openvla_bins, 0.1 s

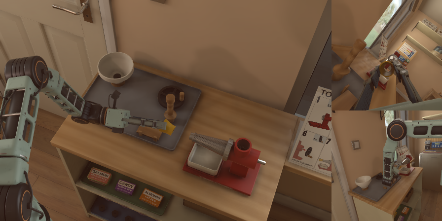R -16 49 1432, 98 15 -12, -12 2 -99, 44. Base. Camera 1346, 0 -56 -83

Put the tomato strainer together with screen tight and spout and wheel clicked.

136 131 125 120 132 120 64 128 128 128
